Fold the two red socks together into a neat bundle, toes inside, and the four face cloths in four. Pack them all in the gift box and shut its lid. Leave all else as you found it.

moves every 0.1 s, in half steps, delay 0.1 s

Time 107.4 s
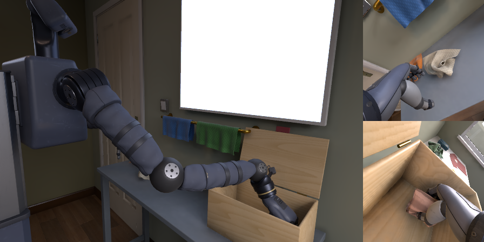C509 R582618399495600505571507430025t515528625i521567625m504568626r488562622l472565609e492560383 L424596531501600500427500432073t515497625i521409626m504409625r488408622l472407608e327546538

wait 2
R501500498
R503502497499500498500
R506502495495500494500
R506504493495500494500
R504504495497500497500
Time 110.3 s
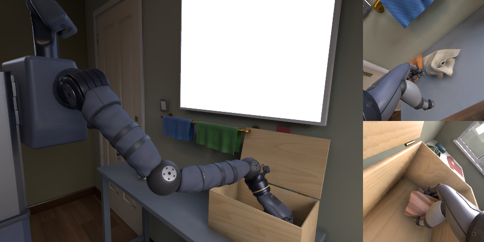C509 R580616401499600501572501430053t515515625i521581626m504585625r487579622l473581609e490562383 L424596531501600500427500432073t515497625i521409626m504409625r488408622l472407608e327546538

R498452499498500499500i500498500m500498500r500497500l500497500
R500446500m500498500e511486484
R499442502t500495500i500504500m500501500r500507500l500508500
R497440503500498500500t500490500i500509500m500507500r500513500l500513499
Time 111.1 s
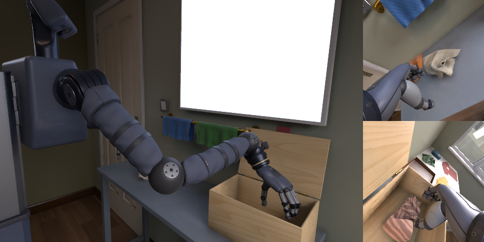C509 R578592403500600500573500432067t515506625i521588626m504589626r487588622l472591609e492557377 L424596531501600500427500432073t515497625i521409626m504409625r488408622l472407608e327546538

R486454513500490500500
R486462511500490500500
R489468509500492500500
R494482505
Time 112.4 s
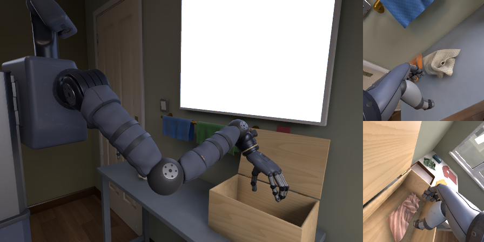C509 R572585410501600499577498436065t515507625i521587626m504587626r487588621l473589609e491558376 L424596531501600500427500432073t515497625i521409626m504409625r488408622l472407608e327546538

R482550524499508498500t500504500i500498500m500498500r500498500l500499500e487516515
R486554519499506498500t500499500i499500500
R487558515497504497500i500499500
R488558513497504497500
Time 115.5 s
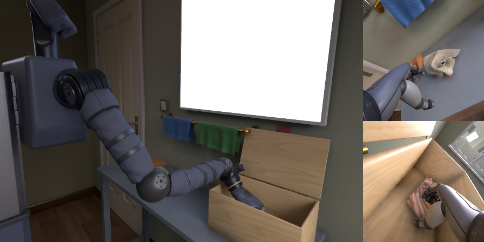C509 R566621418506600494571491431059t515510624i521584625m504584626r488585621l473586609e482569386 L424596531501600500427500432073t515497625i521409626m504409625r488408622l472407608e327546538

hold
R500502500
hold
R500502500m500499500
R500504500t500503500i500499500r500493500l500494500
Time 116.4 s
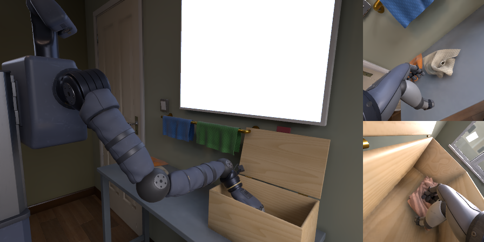C509 R566621418506600494571491431051t515516625i521581625m504583625r488579621l473581609e482569387 L423596531501600500427500432073t515497625i521409626m504409625r488408622l472407608e327546538

Rt500508499i500494500m500497500r500498500l500498500
R498504499t501513498i500491499m500494499r500497500l500497500
R498506499t500509498i500493499m500495499
Rt500504500m500496500r500496500l500496500
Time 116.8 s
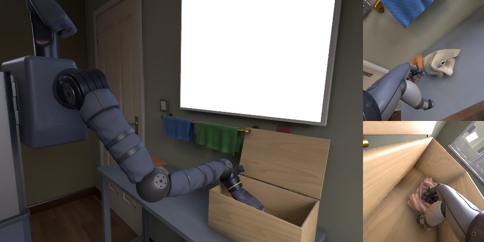C509 R566622418506600494571491431039t516524624i521577625m504580625r488576621l473578609e482569387 L423596531501600500427500432073t515497625i521409626m504409625r488408622l472407608e327546538

Rt500498501i500497500m500497501r500495500l500496500
R500506500t500497501i500498500
Rr500497500l500497500
Rt500498500i500499500r500499500l500499500
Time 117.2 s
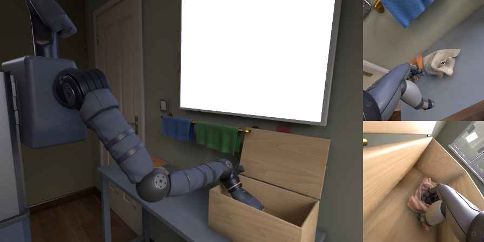C509 R566622417507600494571491431034t516526624i521574625m504576625r488571621l473573610e482569387 L423596531501600500427500432073t515497625i521409626m504409625r488408622l472407608e327546538

Rt500496500i500501500m500499500r500502500l500502500
Rt499493501i500502501m500501500r500506500l500506500
Rt499493501i500503501r500506500l500506500
hold
Rt500498500
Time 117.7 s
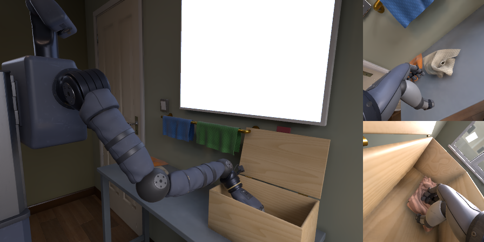C509 R566622417507600494571491431041t515519624i521575625m504577625r488575621l472577610e482569387 L423596531501600500427500432073t515497625i521409626m504409625r488408622l472407608e327546538

Rt500501500i500499500m500497500r500498500l500498500
Rt500503500m500500501r500497500
Rt501508499i500496499m500499500r500495500l500495500
Rt501513498i500494499m500498500r500496500
Rt501518496i500490498m500495499r500496500l500496500
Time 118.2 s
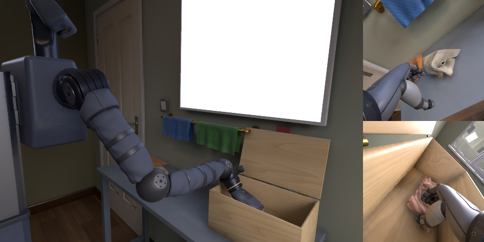C509 R566622417507600494571491431039t515521624i521574625m504577625r488574621l472576610e482569387 L423596531501600500427500432073t515497625i521409626m504409625r488408622l472407608e327546538

Rt501517496i500490498m500495499
Rt501512496i500490498m500494499r500497500l500497500
R498506501t501508498i500492499m500495500r500496500l500496500
hold
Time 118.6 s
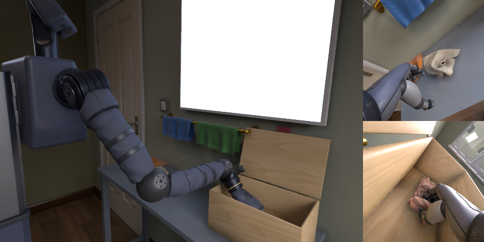C509 R566622417507600494571491431015t516539621i521566624m504572624r488569621l472572610e482569387 L423596531501600500427500432073t515497625i521409626m504409625r488408622l472407608e327546538

Rt500506499i500493499m500496500r500497500l500497500
Rt500506498i500492498r500497500l500497500
Rt501507498m500496500r500497500l500497500
Ri499492498r500497500l500497500
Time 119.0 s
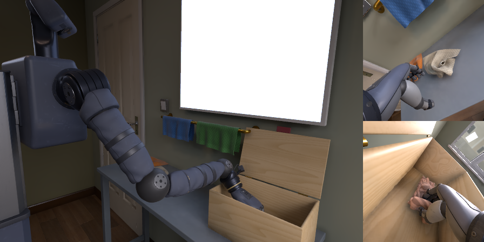C509 R566622417507600494571491431010t516540621i521564624m504568624r488565621l472567610e482569387 L423596531501600500427500432073t515497625i521409626m504409625r488408622l472407608e327546538

Rt501508497i499492498m500496499
Rr500498500
Ri500491498r500498500l500499500
Rm500497500
Rt501508497
Rt501509497l501499500
Ri499491498m500496499r500498500
R498506499l500499500
Rt501510496l500499500
Ri500490497r500498500l500499500
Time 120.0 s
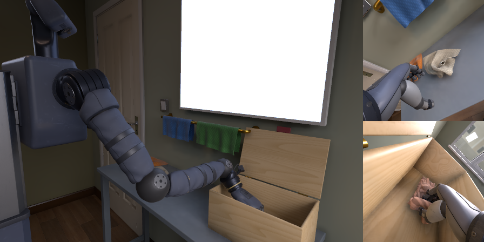C509 R566621417507600494571491431008t516540621i521562625m504565624r487561622l472563610e482569387 L423596531501600500427500432073t515497625i521409626m504409625r488408622l472407608e327546538

hold
Rl500499500
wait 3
R500496500
R500492500m500496499
R500486500t501511496
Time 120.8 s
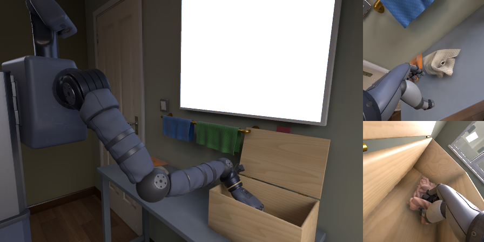C509 R566621417506600494571491431007t516540621i521562625m504564624r487560622l472561610e482569387 L423596531501600500427500432073t515497625i521409626m504409625r488408622l472407608e327546538

R501480498
R503476497
R503474497501500502500l500499500
R506472495
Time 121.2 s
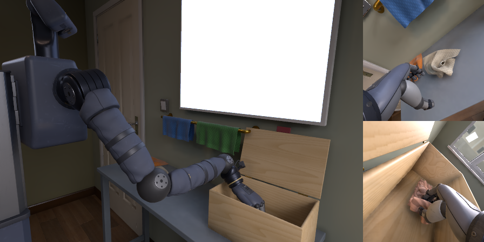C509 R566616417506600494572492431007t516540622i522561625m504563624r487560622l472561610e482568386 L424596531501600500427500432073t515497625i521409626m504409625r488408622l472407608e327546538

R509472490502500501500i499490497r500499500
R515472486501500502500
R518474482503500503500
R518478480503500503500t501512496
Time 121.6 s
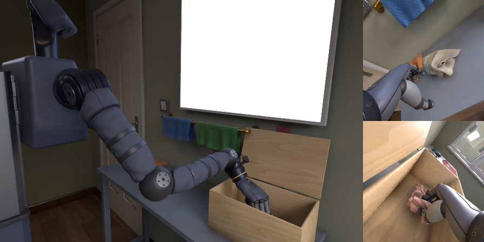C509 R569610415504600496572494430007t516540622i521561625m504563624r487560622l472560610e484567384 L424596531501600500427500432073t515497625i521409626m504409625r488408622l472407608e327546538

R519486478503500503500
R521490477503500503500m500496499r500499499
R524494476503498503500r500498499
R526496474503498503500l500499500
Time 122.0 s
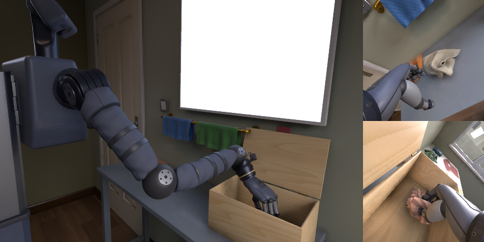C509 R573607410502600498572498431007t515540622i521561625m504563624r487559622l472560610e487564382 L424596531501600500427500432073t515497625i521409626m504409625r488408622l472407608e327546538

R524498474503498503500i499490497
R521500477503498503500
R519502478503498503500t502513495
R516508482i500489497
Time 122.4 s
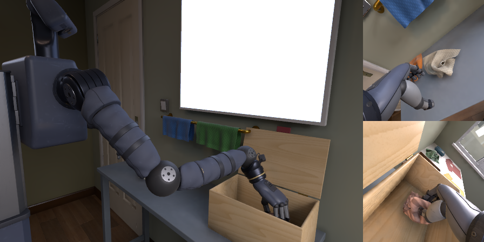C509 R578607405499600501573502432007t515540622i521561625m504563624r487558622l472559610e489561381 L424596531501600500427500432073t515497625i521409626m504409625r488408622l472407608e327546538

R515514484502498501500
R512518487501498502500
R510518488m500496499r500498500
R509516490502500501500
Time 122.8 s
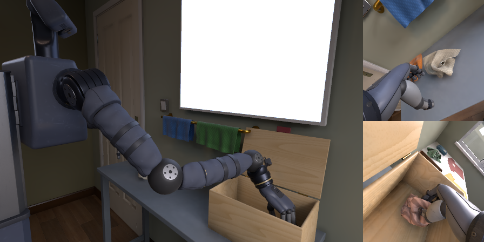C509 R581610401497600502574504433007t516540622i521561626m504563624r487558622l472559610e491560381 L424596531501600500427500432073t515497625i521409626m504409625r488408622l472407608e327546538

R507514492i499489496l500499500
R504508495t501514495
hold
hold
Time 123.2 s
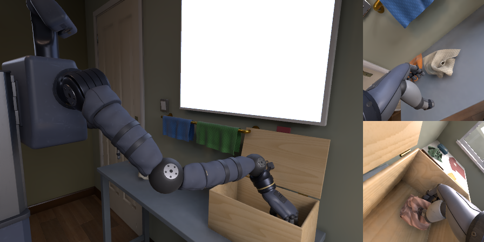C509 R583613400497600503574504433007t516540623i521561625m504562625r487557622l472559610e491560382 L424596531501600500427500432073t515497625i521409626m504409625r488408622l472407608e327546538

Rm501495498
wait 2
R499494502
R497486503498500499500
R494478507497500497500
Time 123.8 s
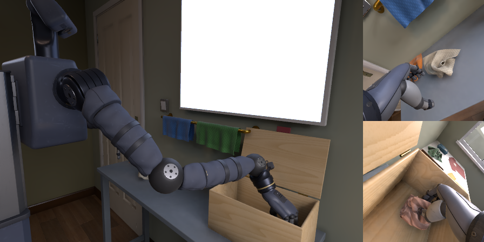C509 R582612400497600503574504433007t516540623i521561625m504562625r487558622l472558609e491560382 L424596531501600500427500432073t515497625i521409626m504409625r488408622l472407608e327546538

R491472510495502496500
R488472511497502497500e500498492
R487474515
R485478516498500499500
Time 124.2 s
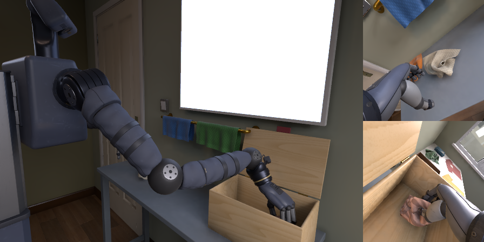C509 R581607402499600500573501432007t516540623i521561625m504562625r487557622l472558609e491560381 L424596531501600500427500432073t515497625i521409626m504409625r488408622l472407608e327546538

R482482520
R479486521
R479488521
R481490522
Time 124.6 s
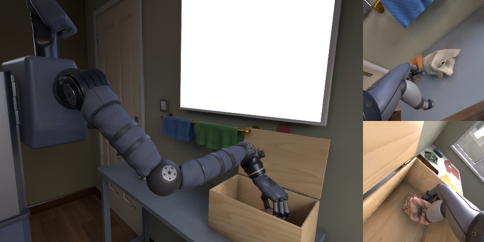C509 R577603406500600499573500432007t516540623i521561625m504562625r487557622l472558609e490561380 L424596531501600500427500432073t515497625i521409626m504409625r488408622l472407608e327546538

R482494520
R488498513
hold
hold
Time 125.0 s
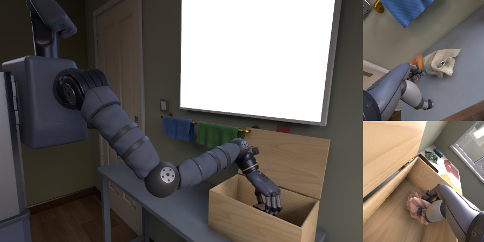C509 R573601410500600499573500432007t516540623i521561625m504562625r487557622l472558609e489562381 L424596531501600500427500432073t515497625i521409626m504409625r488408622l472407608e327546538

hold
hold
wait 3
R491498508
R483496516
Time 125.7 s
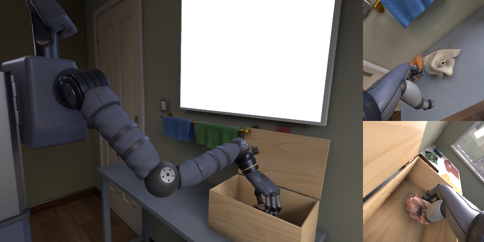C509 R573601410500600499573500432007t516540623i521561625m504562625r487557622l472558609e489562381 L424596531501600500427500432073t515497625i521409626m504409625r488408622l472407608e327546538

R483498516502500501500
R488498511
R491498508
hold
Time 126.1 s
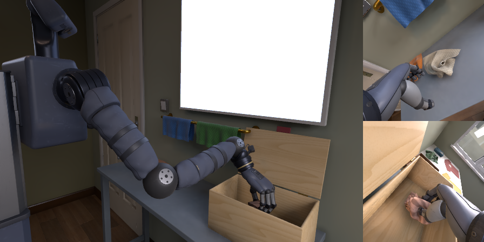C509 R570601413500600500573500432007t516540623i521561625m504562625r487557622l472558609e487563382 L423596531501600500427500432073t515497625i521409626m504409625r488408622l472407608e327546538

R501502498
R506502493
R512502489502500501500
R515502484
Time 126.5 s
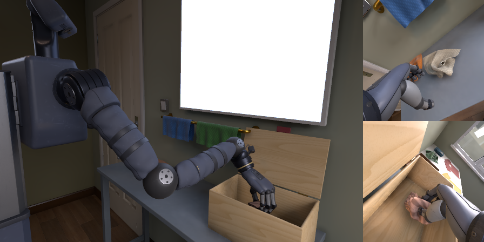C509 R570601413499600500573501432007t516540623i521561625m504562625r487557622l472558609e487563382 L424596531501600500427500432073t515497625i521409626m504409625r488408622l472407608e327546538

R518504480
R521506479500498500500
R521506479
R519506478502498501500
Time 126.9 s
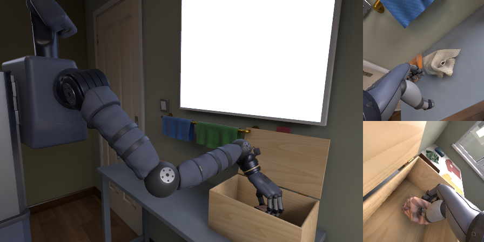C509 R575602408499600501574502432007t516540623i521561625m504562625r487557622l472558609e489562381 L424596531501600500427500432073t515497625i521409626m504409625r488408622l472407608e327546538

R518508482
R515512484
R515514484502498501500
R515514484
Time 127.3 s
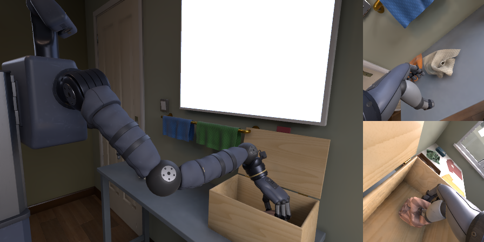C509 R578605404498600502574503433007t516540623i521561625m504562625r487557622l472558609e490561380 L424596531501600500427500432073t515497625i521409626m504409625r488408622l472407608e327546538

R515516486
R512516487500498500500
R512516489
R509518490500498500500
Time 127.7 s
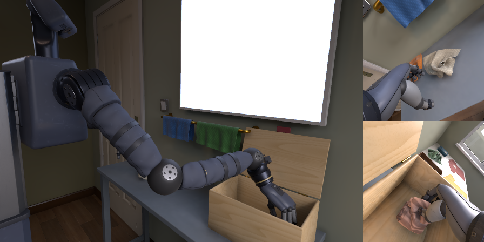C509 R582608401498600503575504434007t516540623i521561625m504562625r487557622l472558609e491560380 L424596531501600500427500432073t515497625i521409626m504409625r488408622l472407608e327546538

R507520490
R507518492500498500500
R503510497
hold
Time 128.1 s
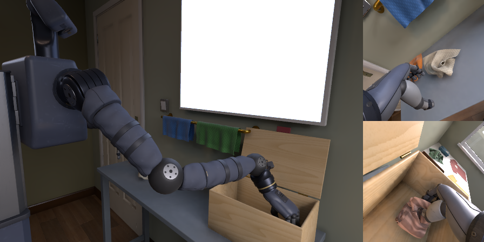C509 R583612399497600503576504435007t516540623i521561625m504562625r487557622l472558609e491560381 L424596531501600500427500432073t515497625i521409626m504409625r488408622l472407608e327546538

R500500500
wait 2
R500498500499500498500
R499498502497500497500
R498498501497500497500t501509497i500491497m500496499r501500500l500501500
